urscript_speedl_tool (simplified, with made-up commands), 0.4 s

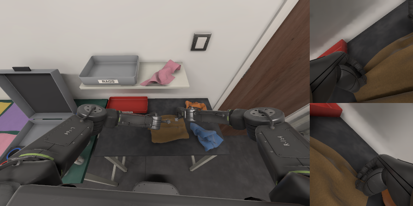R 163 696 435, -7 100 1, -15 -2 99, 4, tips 14 35 101, 17 50 104, 3 54 104, -10 52 102, -24 53 92. L 1 696 397, 7 100 3, 22 2 -98, 1, tips 14 -38 100, 17 -50 103, 4 -54 104, -11 -54 102, -23 -55 92. Base. Camera 708, 0 78 63, 100 0 0

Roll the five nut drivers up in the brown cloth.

right: speedl(in_tool([0.000, 0.000, 0.000, 0.00, 0.00, 0.00]), a=5)
right: rq_move(221)
right: set_thumb([-0.002, -0.022, 0.010])
right: set_index([0.002, 0.012, 0.006])
right: set_middle([0.000, 0.003, 0.003])
right: set_ring([0.000, -0.004, 0.000])
right: set_little([0.001, -0.006, 0.000])
left: speedl(in_tool([0.000, -0.006, 0.000, 0.00, 0.00, 0.00]), a=5)
left: rq_move(247)
left: set_thumb([-0.003, 0.015, 0.008])
left: set_index([0.001, -0.004, 0.004])
left: set_middle([0.000, 0.000, 0.002])
left: set_ring([0.000, 0.007, 0.000])
left: set_little([0.000, 0.005, 0.000])
set_base([0.000, 0.000, 0.000])
